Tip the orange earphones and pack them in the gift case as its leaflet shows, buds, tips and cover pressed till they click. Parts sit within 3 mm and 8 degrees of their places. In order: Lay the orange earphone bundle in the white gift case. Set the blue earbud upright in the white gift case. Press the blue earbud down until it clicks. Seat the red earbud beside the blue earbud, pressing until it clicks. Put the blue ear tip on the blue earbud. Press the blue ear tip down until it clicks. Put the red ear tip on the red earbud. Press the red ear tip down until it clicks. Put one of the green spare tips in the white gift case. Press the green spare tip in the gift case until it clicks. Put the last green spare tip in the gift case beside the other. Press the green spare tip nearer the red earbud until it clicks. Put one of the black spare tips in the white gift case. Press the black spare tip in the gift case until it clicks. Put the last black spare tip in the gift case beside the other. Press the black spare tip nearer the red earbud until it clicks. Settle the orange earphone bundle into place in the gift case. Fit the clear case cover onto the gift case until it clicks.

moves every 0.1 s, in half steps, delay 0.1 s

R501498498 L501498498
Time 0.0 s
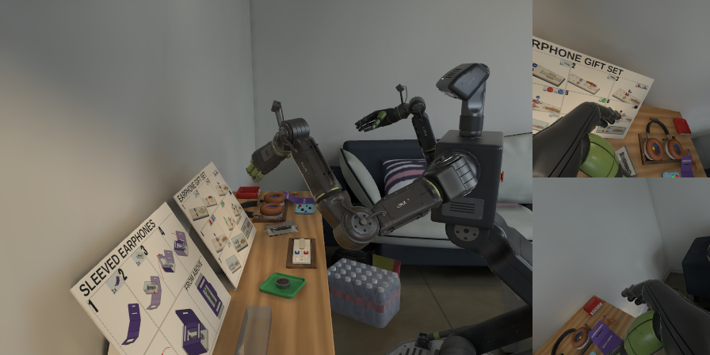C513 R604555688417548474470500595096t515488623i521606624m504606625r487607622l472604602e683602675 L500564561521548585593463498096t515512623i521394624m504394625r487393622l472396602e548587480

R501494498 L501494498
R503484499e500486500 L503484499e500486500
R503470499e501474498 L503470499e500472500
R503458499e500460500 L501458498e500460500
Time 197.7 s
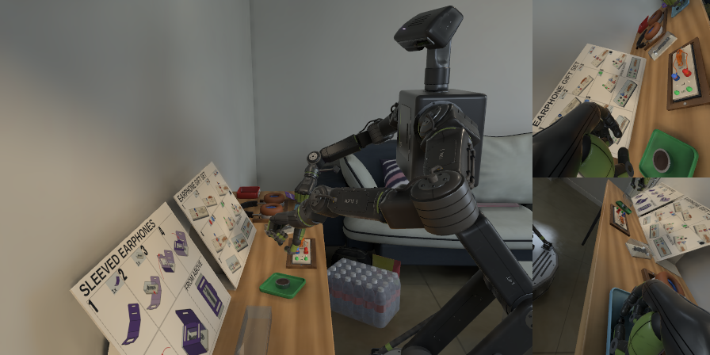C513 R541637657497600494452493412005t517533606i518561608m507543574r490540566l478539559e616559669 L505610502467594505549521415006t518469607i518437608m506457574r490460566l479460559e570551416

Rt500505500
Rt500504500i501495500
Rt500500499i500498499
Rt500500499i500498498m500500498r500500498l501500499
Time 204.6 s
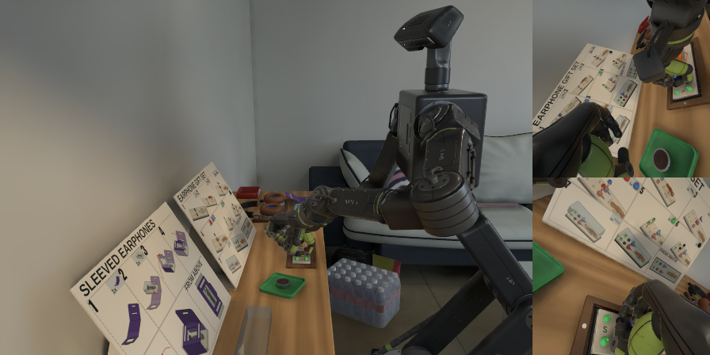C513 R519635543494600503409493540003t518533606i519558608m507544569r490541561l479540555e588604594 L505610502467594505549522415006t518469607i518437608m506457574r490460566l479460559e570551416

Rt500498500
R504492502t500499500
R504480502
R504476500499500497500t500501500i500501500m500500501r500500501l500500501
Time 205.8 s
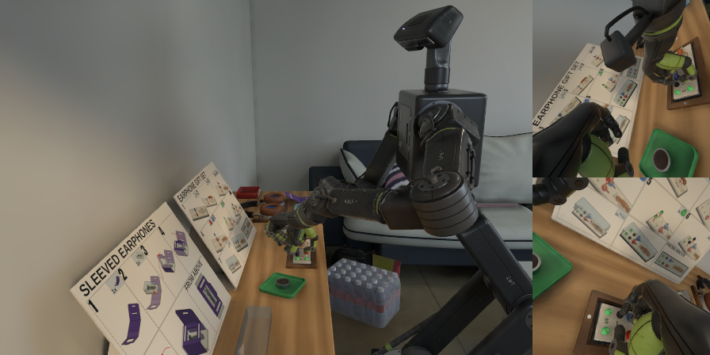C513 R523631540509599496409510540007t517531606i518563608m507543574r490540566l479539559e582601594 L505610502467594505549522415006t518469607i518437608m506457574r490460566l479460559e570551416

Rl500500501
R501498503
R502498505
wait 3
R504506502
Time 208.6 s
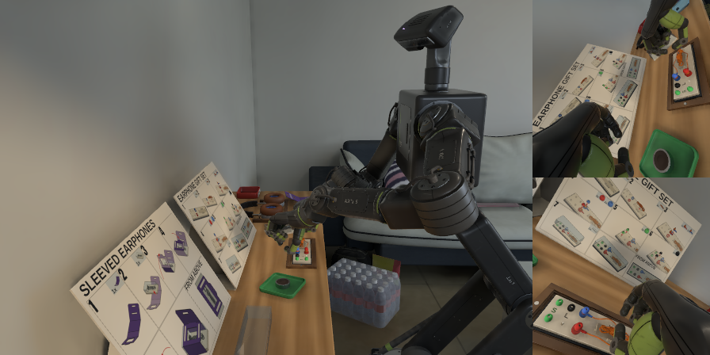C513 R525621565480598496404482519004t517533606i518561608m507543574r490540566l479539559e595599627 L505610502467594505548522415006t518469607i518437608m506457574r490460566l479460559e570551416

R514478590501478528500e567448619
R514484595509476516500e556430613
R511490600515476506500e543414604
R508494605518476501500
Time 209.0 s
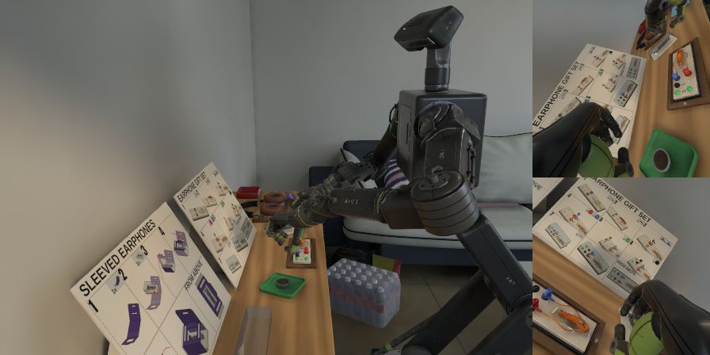C513 R527618585468595497405468501005t517533606i518561608m507543574r490540566l479539559e607584652 L505610502467594505548522415006t518469607i518437608m506457574r490460566l479460559e571551416

R510498606519474499500
R510498606520474497500
R510498606519474499500
R510502606517474498500
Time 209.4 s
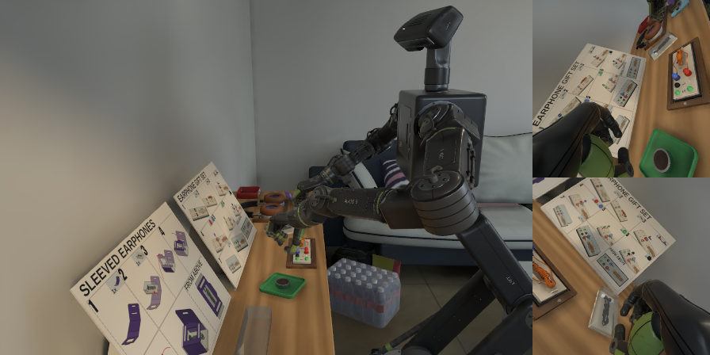C513 R529618608469595505407471478005t517533606i518561608m507543574r490540566l479539559e617562667 L505610502467594505549522415006t518469607i518437608m506457574r490460566l479460559e570551416

R510506602515474494500
R507508584507480492500
R505510562500484491500
R505510553498486487500
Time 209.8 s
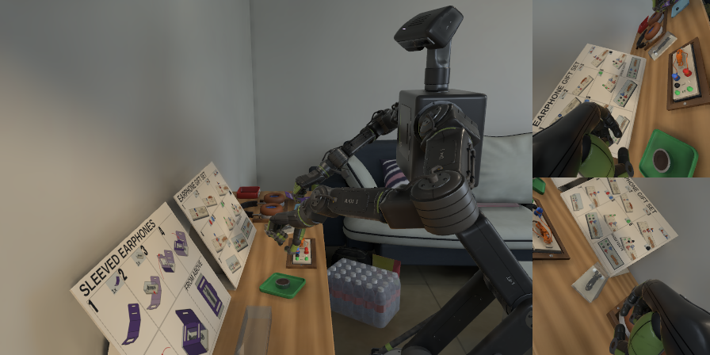C513 R531620627474596506410478461005t517533606i518561608m507543574r490540566l479539559e622547672 L505610502467594505549521415006t518469607i518437608m506457574r490460566l479460559e570551416

R503508552497488489500
R502508547496488491500
R503510540498490492500
R501508539499492493500
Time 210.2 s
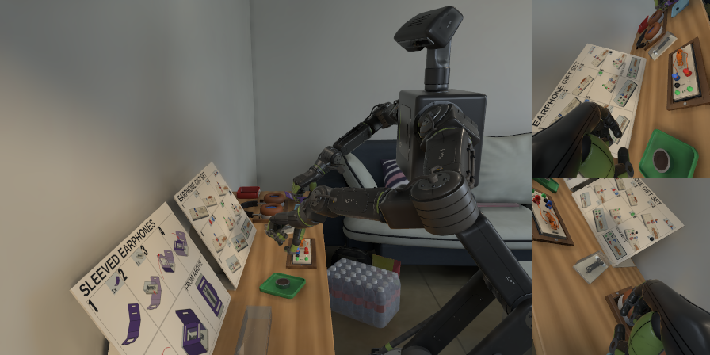C513 R531623637481598502413484454005t517533606i518561608m507543574r490540566l479539559e622542673 L505610502467594505549521415006t518469607i518437608m506457574r490460566l479460559e570551416

R502508538500492491500
R503508536499490490500
R505512541497488489500
R504522559496484486500
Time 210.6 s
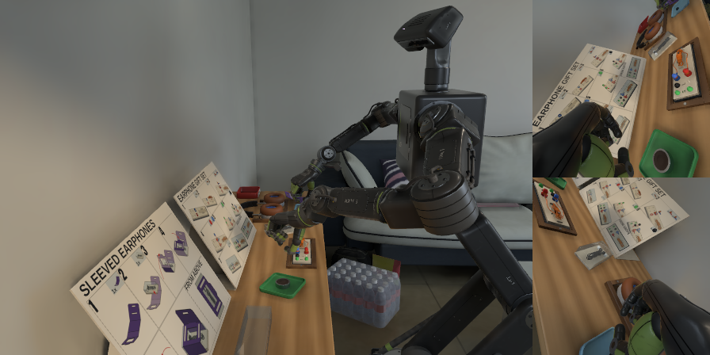C513 R532625645488599499415489448005t517533606i518561608m507543574r490540566l479539559e621542673 L505610502467594505549521415006t518469607i518437608m506457574r490460566l479460559e570551416

R504526564496482486500
R502514538498488492500
hold
hold
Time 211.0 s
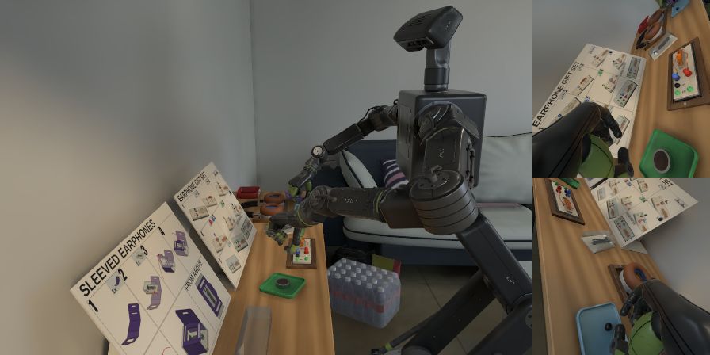C513 R532629654495600496420493441005t517533606i518561608m507543574r490540566l479539559e618545672 L505610502467594505549521415006t518469607i518437608m506457574r490460566l479460559e570551416

hold
hold
R502498501
hold
hold
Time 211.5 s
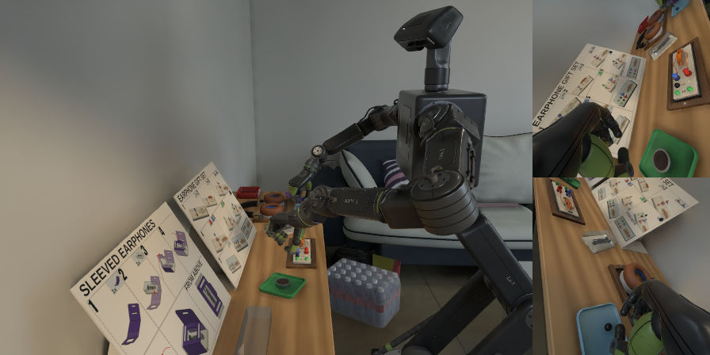C513 R533629654495600496420493441005t517533606i518561608m507543574r490540566l479539559e618545672 L505610502467594505549521415006t518469607i518437608m506457574r490460566l479460559e570551416

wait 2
R502498496
hold
R502498496
hold
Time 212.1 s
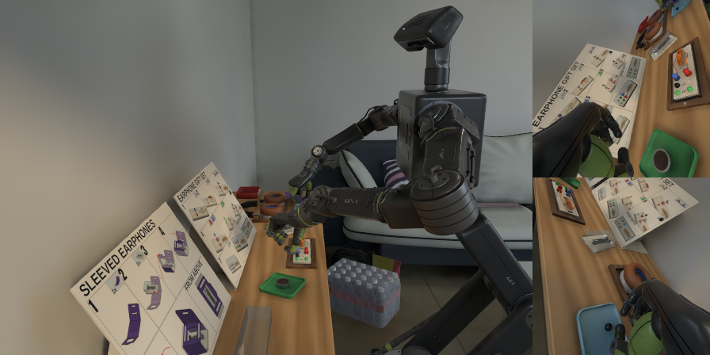C513 R533629653495600496420493441005t517533606i518561608m507543574r490540566l479539559e618545672 L505610502467594505549521415006t518469607i518437608m506457574r490460566l479460559e570551416

hold
R501524498
R500548496
R502546496
R501528498
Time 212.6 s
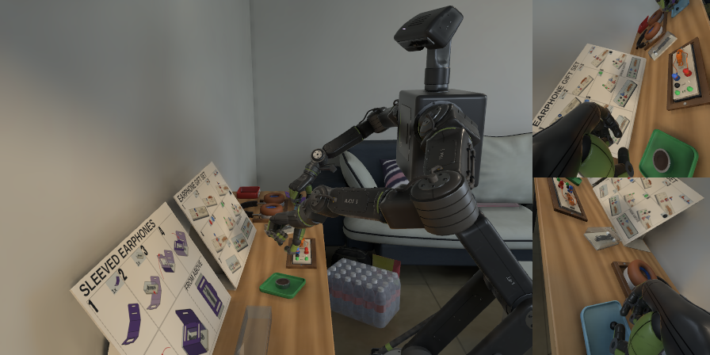C513 R533635653495600496420493441005t517533606i518561608m507543574r490540566l479539559e616549671 L505610502467594505549521415006t518469607i518437608m506457574r490460566l479460559e570551416

R501512498
hold
R503502499t500500501
Ri500501500
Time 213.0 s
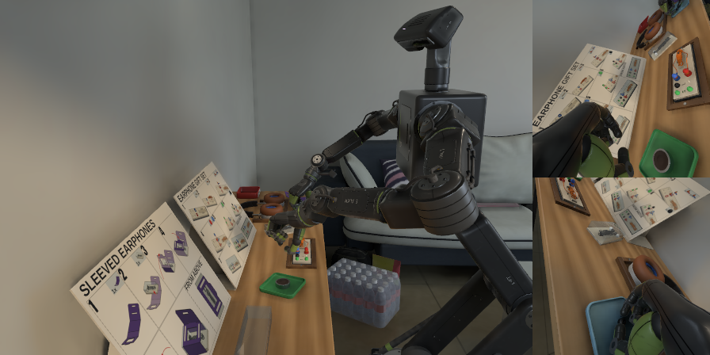C513 R532638653494600496420493441004t517533605i518561608m507543574r490540566l479539559e615550671 L505610502467594505549521415006t518469607i518437608m506457574r490460566l479460559e570551416

hold
R503498499
R503494499t500499502
R500494500
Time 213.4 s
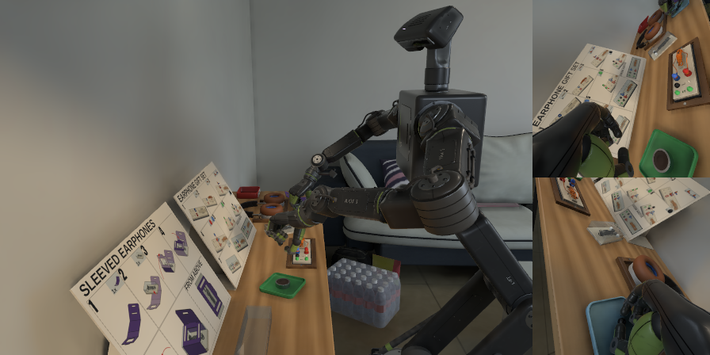C513 R533637653495600496420493441004t517533606i518561608m507543574r490540566l479539559e616550671 L505610502467594505549521415006t518469607i518437608m506457574r490460566l479460559e570551416

R497496501
R497500501
hold
hold
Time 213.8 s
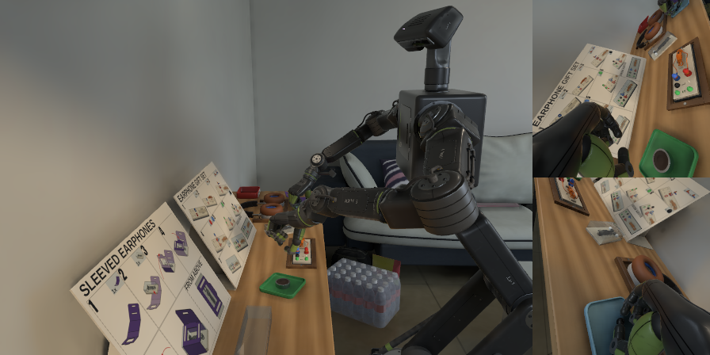C513 R532637653495600496420493441005t517533607i518561608m507543574r490540566l479539559e615550671 L505610502467594505549521415006t518469607i518437608m506457574r490460566l479460559e570551416

R503500499
Rt500499500
Rt500505500i500495500
hold
Ri500495500
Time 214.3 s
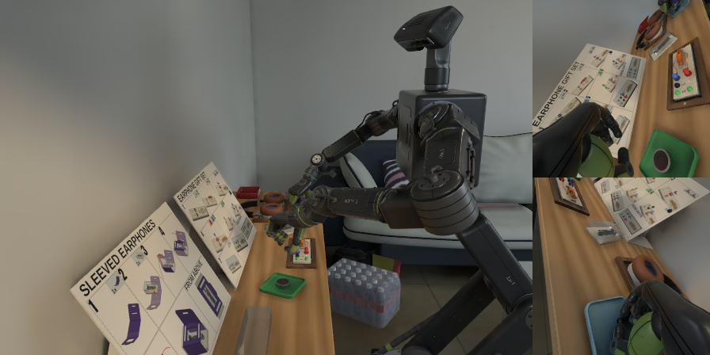C513 R532637653495600496420493441001t517535607i518559608m507543574r490540566l479539559e615550671 L505610502467594505549521415006t518469607i518437608m506457574r490460566l479460559e570551416

R501500498t500498499i500498499
Rt501500498i501497498m500500498r500500498l500500498
Rm500500497r500500497
Rt500502499m500500497r500500497l500500497
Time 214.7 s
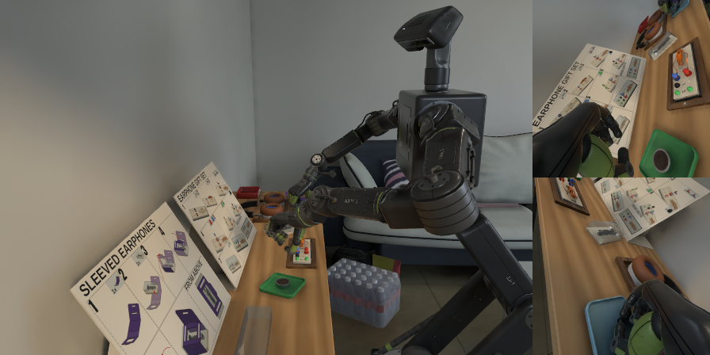C513 R532638653495600496420493441001t518535606i519558608m507543572r490540564l478540558e615550671 L505610502467594505549521415006t518469607i518437608m506457574r490460566l479460559e570551416

Rm500500497r500501497
Rl501501498
R503496499m500500498
R501484498
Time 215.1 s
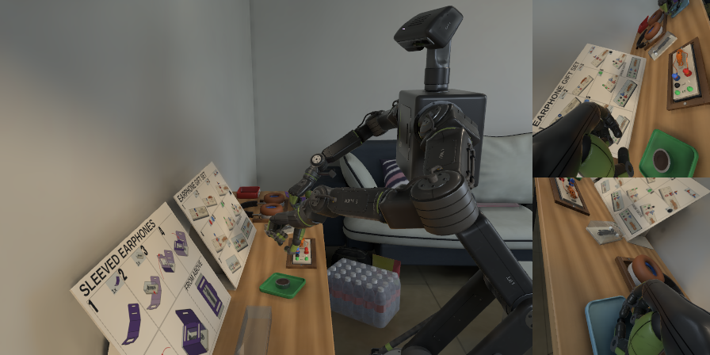C513 R532638653495600496420493441001t517535606i519558608m507543569r490541561l479540555e615550671 L505610502467594505549521415006t518469607i518437608m506457574r490460566l479460559e570551416

R499472493501500503500
R500462459504504509500
R499460422506508517500
R501466423506506517500e509472505
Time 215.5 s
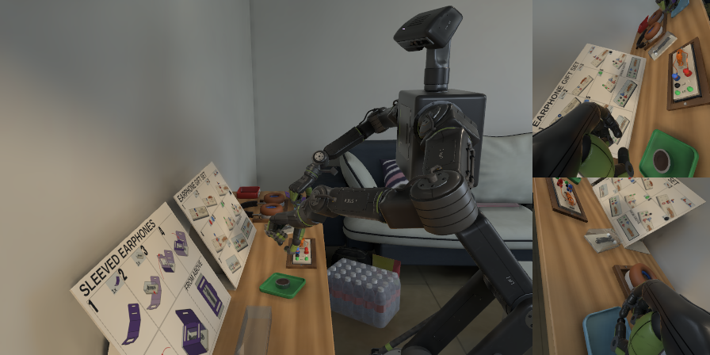C513 R532631645488599500418490443001t517535606i519558608m507543569r490541561l479540555e618545672 L505610502467594505549521415006t518469607i518437608m506457574r490460566l479460559e570551416

R500474443504504514500
R500480454501504510500
R502484455502502508500
R503484454502502508500
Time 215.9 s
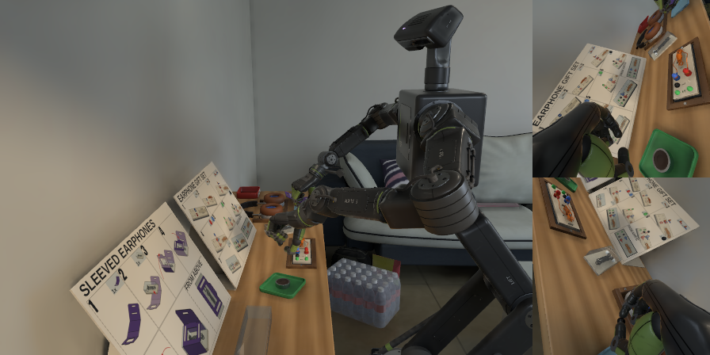C513 R531627635480598503418485445001t517535606i519557608m507543568r490541561l479540555e619543673 L505610502467594505549521415006t518469607i518437608m506457574r490460566l479460559e570551416

R501482448503504511500
R500480445505504512500e513534493
R500480443505506512500
R498482433501506510500
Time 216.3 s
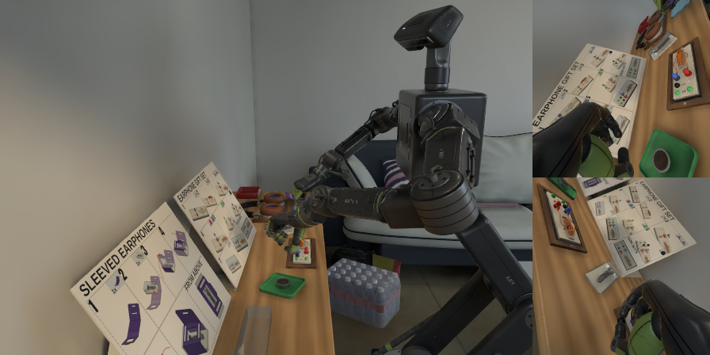C513 R531623623473596507417480447001t517535606i519557608m507543568r490541561l479540555e621549671 L505610502467594505549521415006t518469607i518437608m506457574r490460566l479460559e570551416

R493484416495508509500
R494490403491508504500
R495494397489508503500
R496498395487506502500
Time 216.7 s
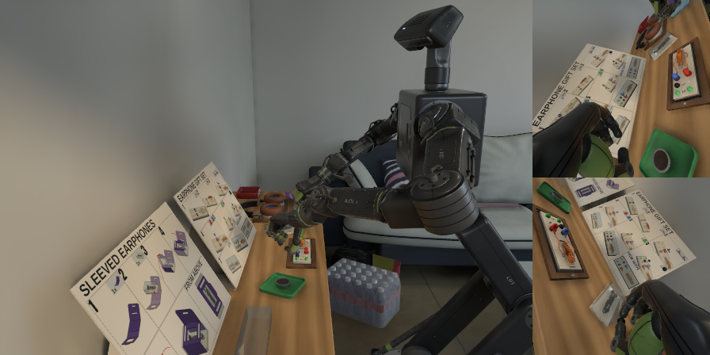C513 R529621603469595503415474454001t517535606i519557608m507543568r490541561l479540555e617564666 L505610502467594505549521415006t518469607i518437608m506457574r490460566l479460559e570551416

R496498395486506501500
R495500397487508499500e462582445
R493500396487508499500e462580436
R493504396490508497500e456578426
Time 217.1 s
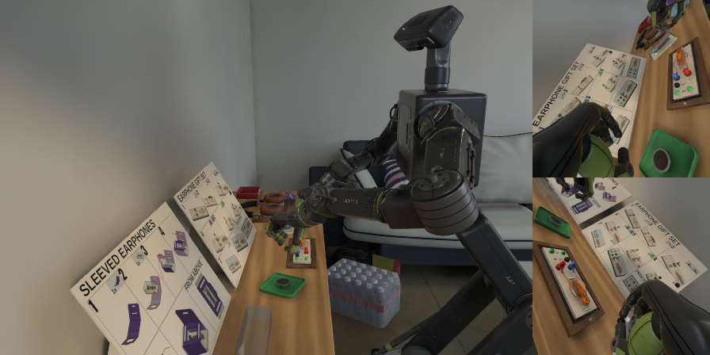C513 R528621580469595495413470461001t517535606i519557608m507543568r490541561l479540555e609582654 L505610502467594505549521415006t518469607i518437608m506457574r490460566l479460559e570551416

R493508396496508486500
R492512395502508480500
R492514395503508479500
R492516395502510476500
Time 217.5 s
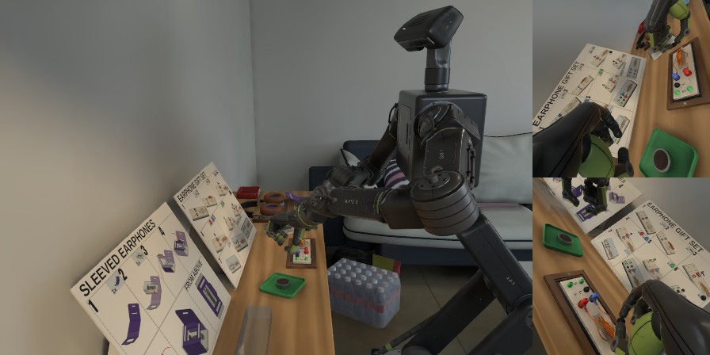C513 R526624557481598496408481467001t517535606i519557608m507543568r490541561l479540555e596596633 L505610502467594505549521415006t518469607i518437608m506457574r490460566l479460559e570551416

R491516397502510476500
R493520421501506482500e456514414
R500528463
R503528495501500498500
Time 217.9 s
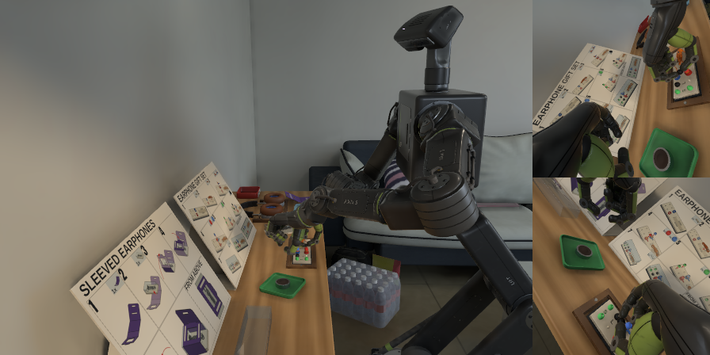C513 R525629541494600498404493472001t517535606i519557608m507543568r490541561l479540555e587600615 L505610501467594505549522415006t518469607i518437608m506457574r490460566l479460559e570551416

hold
R503502504
hold
hold
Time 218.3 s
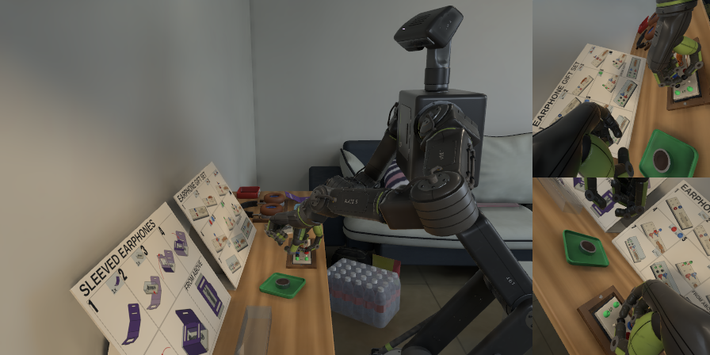C513 R525631541494600499404494471001t517535606i519558608m507543568r490541561l479540555e588601615 L505610502467594505548522415006t518469607i518437608m506457574r490460566l479460559e570551416

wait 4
R501498503
hold
hold
hold
R504504502
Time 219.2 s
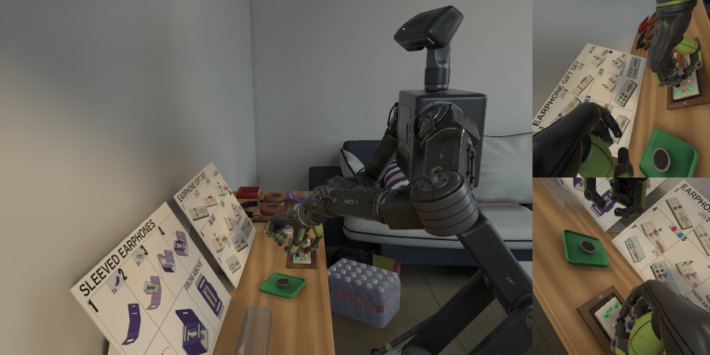C513 R525631541494600498404494471001t517535606i519558608m507543568r490541561l479540555e588601616 L505610502467594505549522415006t518469607i518437608m506457574r490460566l479460559e570551416

R506510501
R504510500
R502508501
R502508501
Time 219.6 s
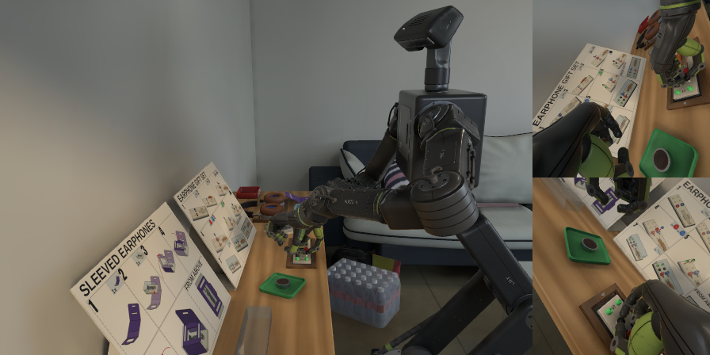C513 R526633541494600498404494472001t517535606i519558608m507543568r490541561l479540555e589601616 L505610502467594505549522415006t518469607i518437608m506457574r490460566l479460559e570551416

R502510501
hold
Rt501502500r500500499
hold
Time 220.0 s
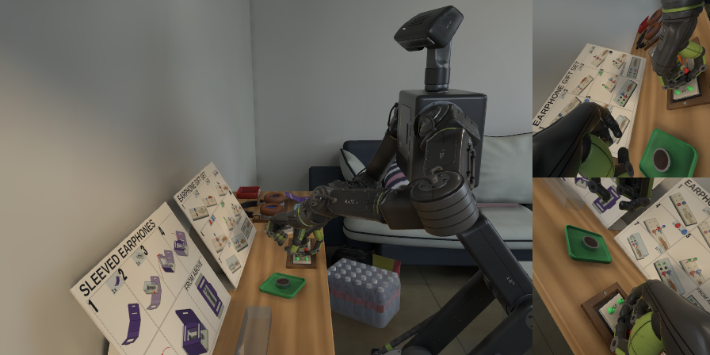C513 R526634541494600498404493472001t517534606i519558608m507543568r490541561l479540555e589601616 L505610502467594505549522415006t518469607i518437608m506457574r490460566l479460559e570551416

hold
Rt501501500i500499500
Rt500500499i500500501r500500501
Rt500498500i500502500
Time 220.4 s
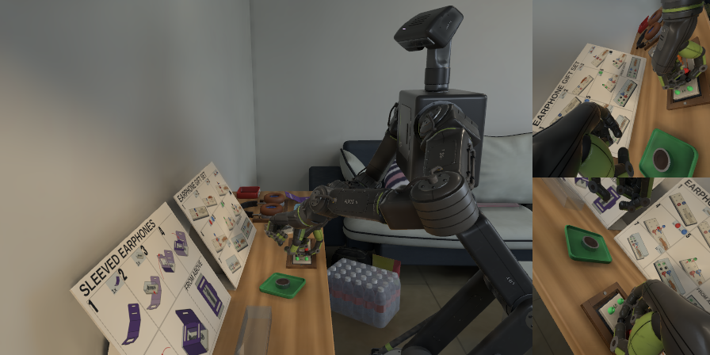C513 R526634541494600498404493472001t518534606i519558608m507543568r490541561l479540555e589601616 L505610502467594505549522415006t518469607i518437608m506457574r490460566l479460559e570551416

Rt500496501i500504500
hold
Rt500499500m500500501
R504490502i499501500m500500503r500500502l500500502
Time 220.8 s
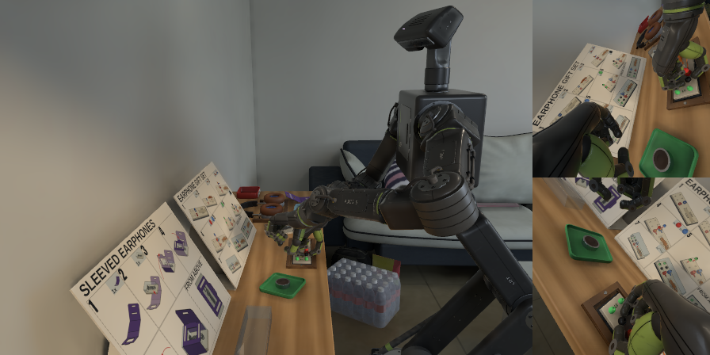C513 R526635541494600499404494472007t518531607i519562608m507543569r490541561l479541555e590601616 L505610502467594505549522415006t518469607i518437608m506457574r490460566l479460559e570551416

R505478503
R511476506m500500503r500500502
R521486507m500500502r500500502l500500501
R522496505m500500502l500499501
